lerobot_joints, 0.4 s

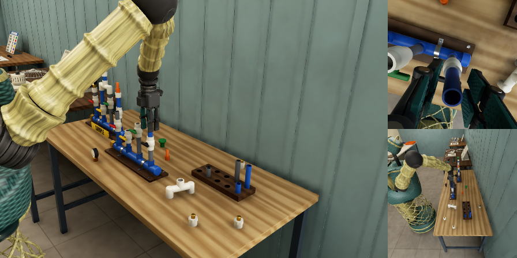R joints 142 29 34 117 -55 -55 63, 650 -153 228, 2 0 -100, -17 -99 0, 37. Torso joints 540. Base. Camera -257 -1084 720, 74 57 -36, 62 -78 3
{"j1.pos": 142.4, "j2.pos": 29.3, "j3.pos": 33.9, "j4.pos": 116.9, "j5.pos": -54.9, "j6.pos": -54.6, "j7.pos": 63.3, "grip.pos": 33, "t1.pos": 539.6, "forward.pos": 0.0, "left.pos": 0.0, "turn_left.pos": 0.0}

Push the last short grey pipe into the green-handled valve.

{"j1.pos": 145.3, "j2.pos": 30.8, "j3.pos": 35.7, "j4.pos": 115.5, "j5.pos": -52.1, "j6.pos": -59.4, "j7.pos": 60.6, "grip.pos": 33, "t1.pos": 539.1, "forward.pos": 0.0, "left.pos": 0.0, "turn_left.pos": 0.0}
